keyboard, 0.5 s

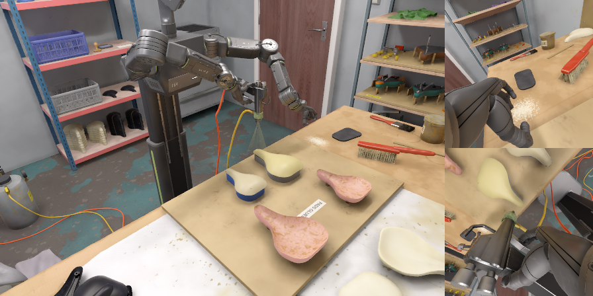R 99 463 1230, 76 12 63, -21 97 8, 65, tips 12 2 105, 20 80 105, 5 79 105, -9 36 47, -18 35 43. L 409 695 1359, 27 92 -28, -75 2 -66, 31, tips 12 -9 91, 13 -69 92, 5 -36 62, -8 -34 56, -18 -33 50. Base. Camera 831, -3 51 86, 100 6 0

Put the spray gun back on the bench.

R> a7 r1 s7 x14 thumb 0 -1 0
